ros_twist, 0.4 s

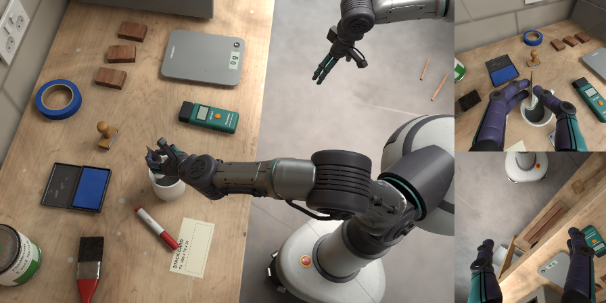R 325 10 1079, 0 0 -100, 0 100 0, 83, tips 0 -50 96, 8 49 97, -8 49 97. L 374 457 1088, 79 20 -58, 21 -98 -5, 3, tips 0 8 95, 8 -6 97, -8 -6 97. Camera 19 583 1848, 33 -29 -90, -60 -80 4

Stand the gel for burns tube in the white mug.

right_twist: {linear: {x: 0.000, y: 0.000, z: 0.000}, angular: {x: 0.00, y: 0.00, z: 0.00}}
right_gripper: {position: 0.083}
right_thumb: {thumb_x: 0.000, thumb_y: 0.000, thumb_z: 0.000}
right_index: {index_x: 0.000, index_y: 0.000, index_z: 0.000}
right_middle: {middle_x: 0.000, middle_y: 0.000, middle_z: 0.000}
left_twist: {linear: {x: -0.001, y: -0.005, z: -0.041}, angular: {x: 0.00, y: 0.00, z: 0.00}}
left_gripper: {position: 0.000}
left_thumb: {thumb_x: 0.000, thumb_y: 0.000, thumb_z: 0.000}
left_index: {index_x: 0.000, index_y: 0.000, index_z: 0.000}
left_middle: {middle_x: 0.000, middle_y: 0.000, middle_z: 0.000}
